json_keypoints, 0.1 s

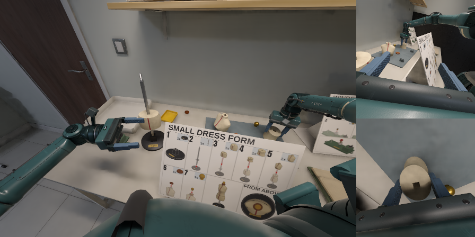R 393 -658 54, 0 0 -100, 72 69 0, 59. L 429 34 230, -20 -98 -1, -98 20 0, 110. Base. Head -16 41. Camera 110 -23 547, 72 -21 -66, -28 -96 0
{"right": {"points": [393.0, -657.9, 174.3, 364.5, -685.8, 54.4, 421.7, -630.6, 54.3]}, "left": {"points": [453.4, 151.5, 230.6, 365.2, 47.4, 229.6, 492.4, 20.8, 229.5]}, "base": [0.0, 0.0, 0.000], "head": [-0.279, 0.720]}

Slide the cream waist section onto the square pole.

{"right": {"points": [393.6, -657.5, 180.3, 368.6, -682.1, 60.4, 418.9, -633.7, 60.3]}, "base": [0.0, 0.1, 0.000]}
